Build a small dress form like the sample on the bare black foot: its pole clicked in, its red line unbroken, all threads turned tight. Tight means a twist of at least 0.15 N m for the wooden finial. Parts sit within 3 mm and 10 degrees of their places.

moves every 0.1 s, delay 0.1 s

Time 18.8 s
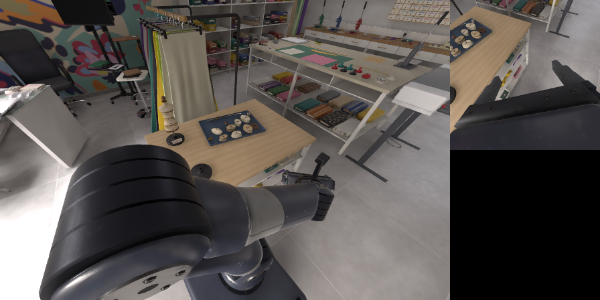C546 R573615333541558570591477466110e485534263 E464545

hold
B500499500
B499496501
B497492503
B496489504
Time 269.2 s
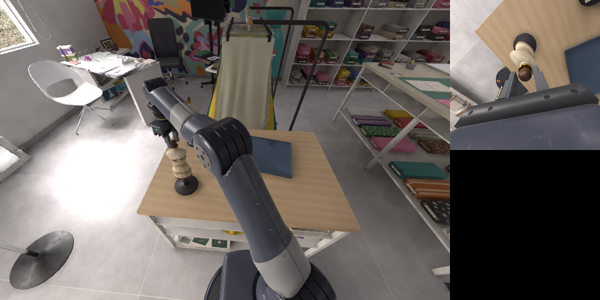C546 R447617373500600500539500592034e501556307 E506545

R501500499499468500500
R501499499499454500500
R501499500500450501500
R501499499500449501500
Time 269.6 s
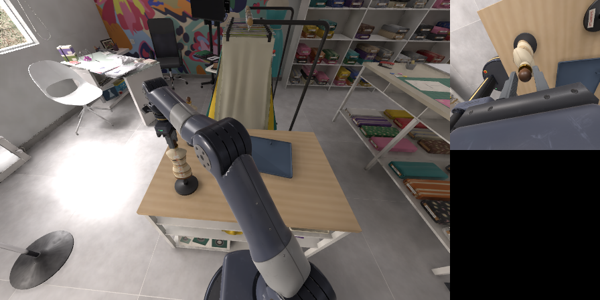C546 R447617373500600500489500599034e501557308 E506545

R501499499500449500500
R501499499500449500500
R501499499499449500500
R501499499499450501500
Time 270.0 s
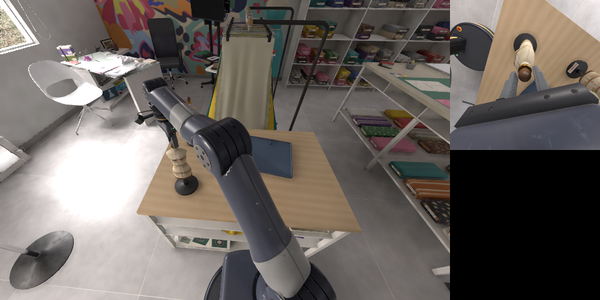C546 R447617373500600500422500562034e501557308 E506545

R501499499500450501500
R501498499500449500500
R501499499500450500500
R501500499499450500500
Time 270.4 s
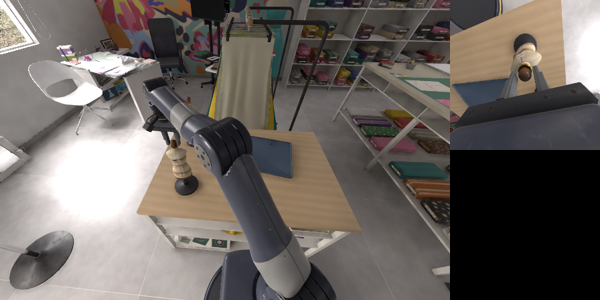C546 R447617373500600500402500481034e501557308 E506545

R501499499499449501500
R501499499500449501500
R502499499500449500500
R501499499500449500500
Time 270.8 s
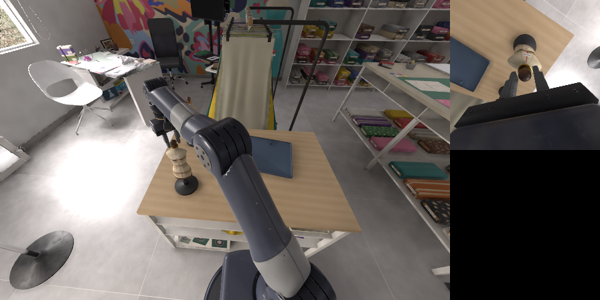C546 R447617373500600500444500417034e501557308 E506545

R501499499500449500500
R501499499500450501500
R501499499499449501500
R501499499499449500500
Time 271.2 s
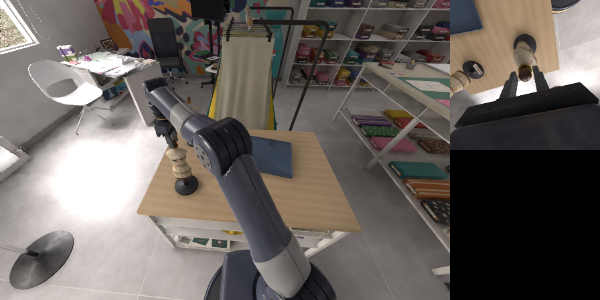C546 R447617373500600500508500400034e501557308 E506545

R501499499500449500500
R501499499500449501500
R501499499500450501500
R501499499500449500500
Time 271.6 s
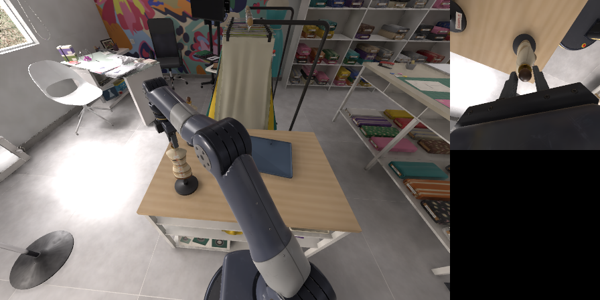C546 R447617373500600500576500435034e501557308 E506545

R501499499500449500500
R501499499500460500500
R501499499500481500500
hold
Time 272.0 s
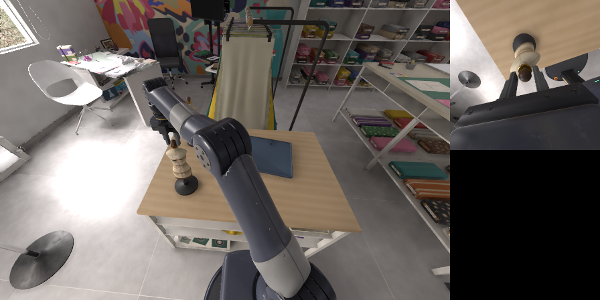C546 R447617373501600500600499493034e500557308 E506545

hold
R501499499500501501491
hold
R501499499500500500500
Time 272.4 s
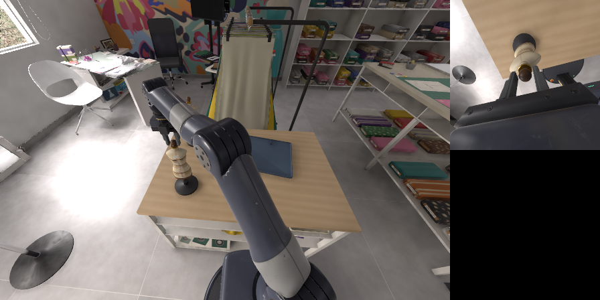C546 R447617373500600500600500494025e501557308 E506545

R501499499500500500491
hold
hold
R501499499500503500500
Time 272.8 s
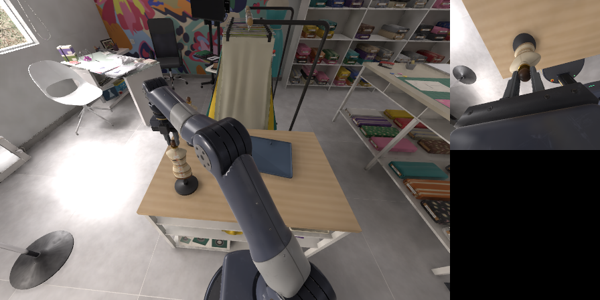C546 R447617373500600500600500494024e501557308 E506545

R501499499500521500491
R501500499501541500500
R501500499501550499500
R501500499500550499500
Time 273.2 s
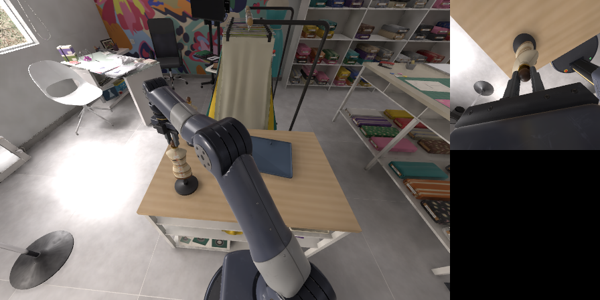C546 R447617373500600500584500445024e501557308 E506545

R501500499500550500500
R501500499500551500500
R501500499500551499500
R501500499500551499500
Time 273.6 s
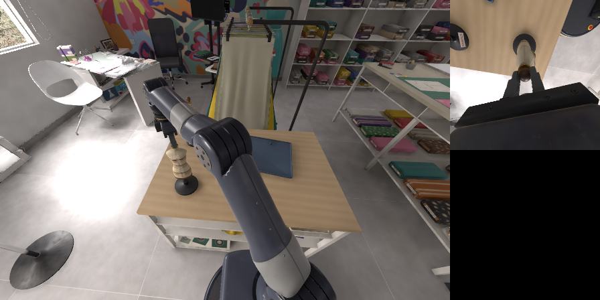C546 R447617373500600500513500401024e501557308 E506545

R501500499501551500500
R501500499501551500500
R501500499500551500500
R501501499500551500500
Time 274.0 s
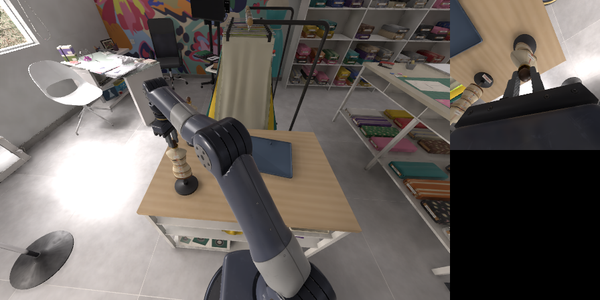C546 R447617373500600500447500415024e501557308 E506545

R501501499500551499500
R501501499500551499500
R501501499501551499500
R501501499501551500500
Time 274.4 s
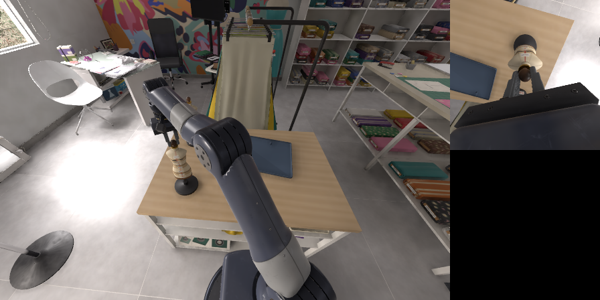C546 R447617373500600500401500486024e501557308 E506545

R501501499501551500500
R501501499500551500500
R501501499500551500500
R501501499500551499500
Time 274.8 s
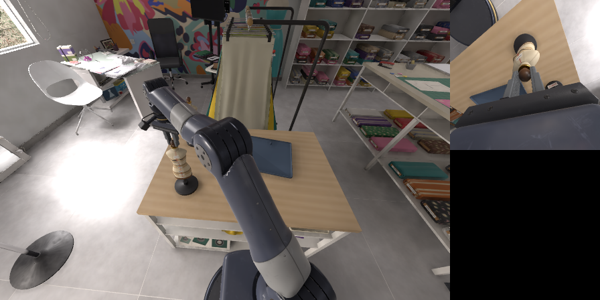C546 R447617373499600500414500551024e501556308 E506545

R501501499500552499500
R501501499501552500500
R501501499501552500500
R501501499500552500500
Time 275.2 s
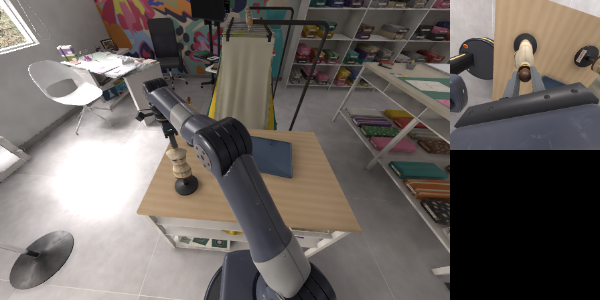C546 R447617373500600500475500597025e501556308 E506545

R501501499500551500500
R501500499500548499500
R501500499500530499500
R501500499501511500500
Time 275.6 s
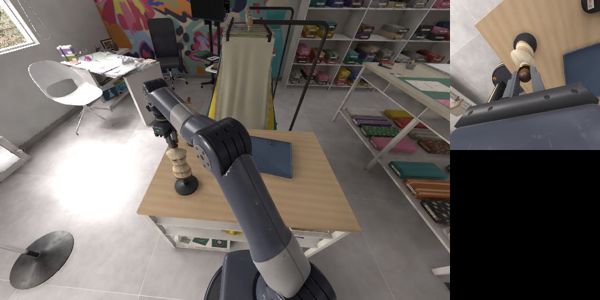C546 R447617373500600500537500593024e501557308 E506545

hold
hold
R501500499500500500526
hold
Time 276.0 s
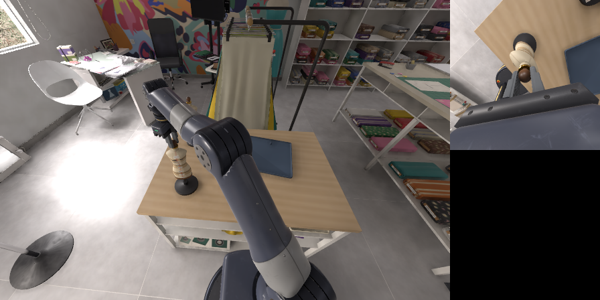C546 R447618373500600500539500592026e501557308 E506545

hold
hold
hold
hold
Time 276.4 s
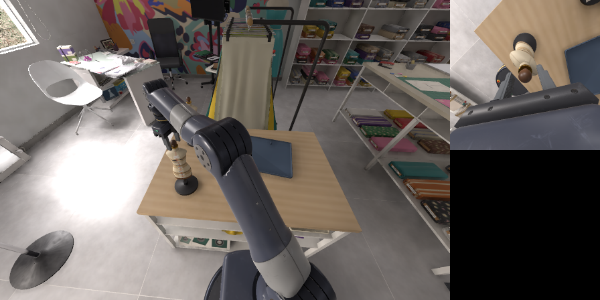C546 R447618373500600500539500592050e501557308 E506545

R501496499
R501487499501500501500
R502477498503500503500
R508473491507500506500
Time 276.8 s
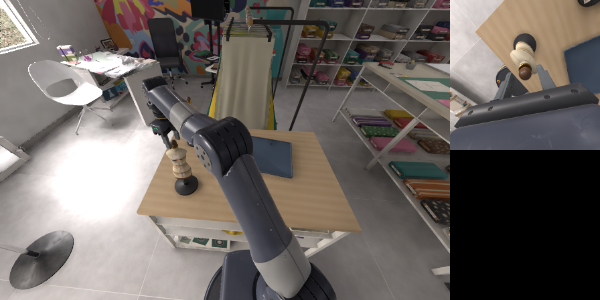C546 R447613373498600502539499592050e502555306 E506545

R514474483512500509500
R519480477514500511500
R522486473514500512500
R523490472514500512500
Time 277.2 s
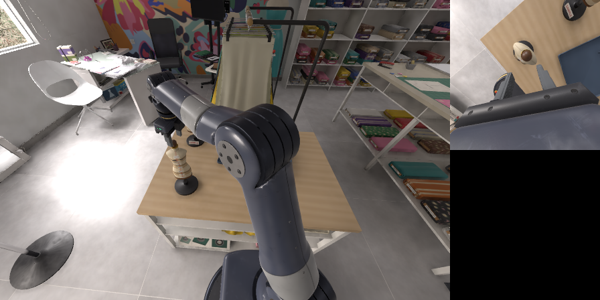C546 R454604364483596522540487591050e518537287 E506545

R523493471514500511500
R523495471513500511500
R523496472513500511500
R520497478511500509500
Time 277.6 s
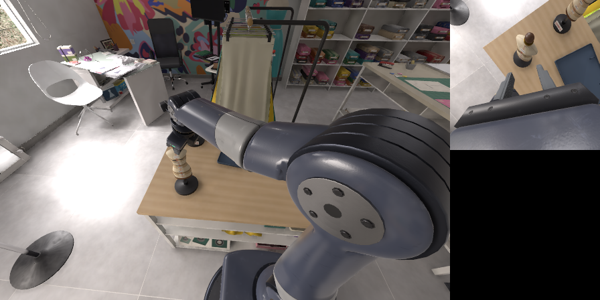C546 R464601352467585541544475587050e535528266 E506545

R514498484508500506500
R508499491504500503500
hold
hold
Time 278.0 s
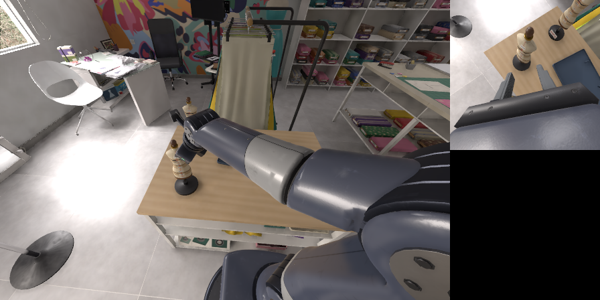C546 R468601348462579547545471585050e541528258 E506545

hold
R501500500
hold
hold
R501500501
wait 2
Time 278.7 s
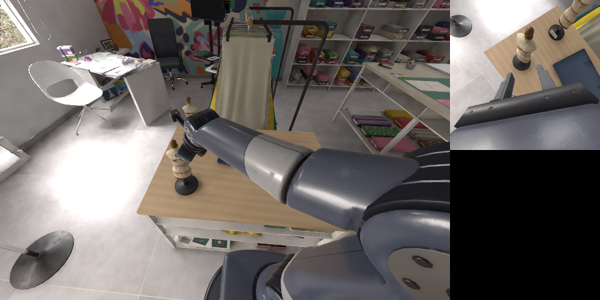C546 R468601348462580547545472585050e541528259 E506545

hold
hold
hold
hold
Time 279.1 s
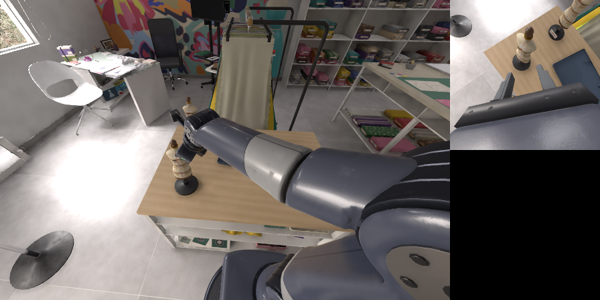C546 R468601348462580547545472585050e541528259 E506545

hold
hold
hold
hold
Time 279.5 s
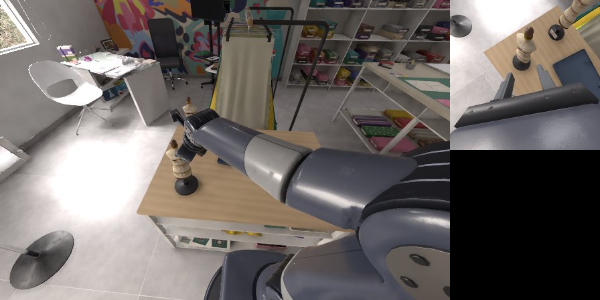C546 R468601348462580547545472585050e541528259 E506545

done
